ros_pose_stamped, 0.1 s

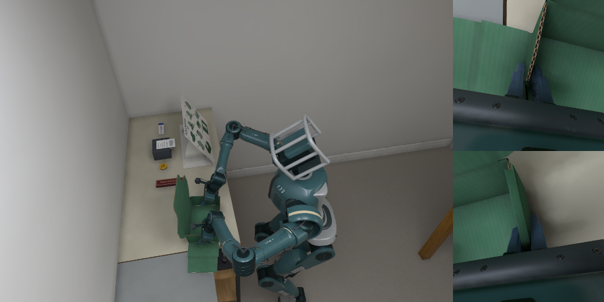R 505 -79 27, 45 0 -89, -1 -100 -1, 9. L 501 147 19, 40 0 -91, 0 -100 0, 15. Base. Camera 314 993 1464, 3 -71 -70, -100 -1 -4
right_pose: {position: {x: 0.5049, y: -0.0791, z: 0.0266}, orientation: {x: -0.973, y: 0.005, z: -0.231, w: 0.002}}
right_gripper: {position: 0.0087}
left_pose: {position: {x: 0.5014, y: 0.1466, z: 0.0194}, orientation: {x: 0.979, y: 0.003, z: 0.206, w: 0.000}}
left_gripper: {position: 0.0146}
base: {forward: 0.0000, left: 0.0000, turn_left: 0.000}

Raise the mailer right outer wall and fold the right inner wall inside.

right_pose: {position: {x: 0.5068, y: -0.0781, z: 0.0236}, orientation: {x: -0.972, y: 0.005, z: -0.235, w: 0.002}}
right_gripper: {position: 0.0000}
left_pose: {position: {x: 0.5003, y: 0.1497, z: 0.0233}, orientation: {x: 0.978, y: -0.002, z: 0.210, w: 0.001}}
left_gripper: {position: 0.0216}
base: {forward: 0.0000, left: 0.0001, turn_left: 0.000}
